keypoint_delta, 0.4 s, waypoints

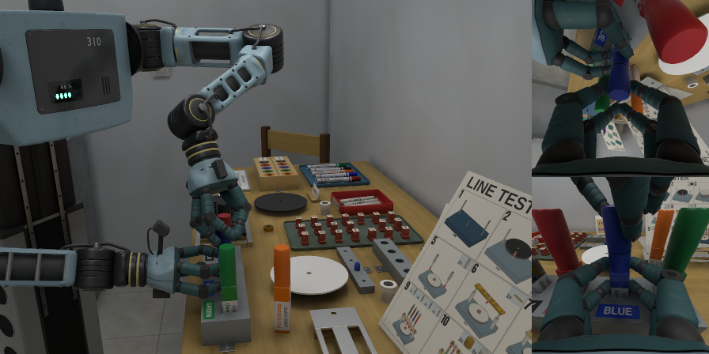R -87 405 769, 98 12 17, 17 0 -98, 19, tips 19 -18 130, 19 17 131, -19 16 130, -19 -18 131. L -72 330 757, 30 86 -41, 81 0 59, 18, tips 19 16 130, 19 -18 130, -19 -5 130, -19 5 130. Base. Camera 487, -1 29 96, 100 2 0

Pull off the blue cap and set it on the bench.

R500500500504500484498500514t500539476i500448448m500450448r500552447 L500478501488500491512500508t500474486i500541473m500536470r500463470 B500500500
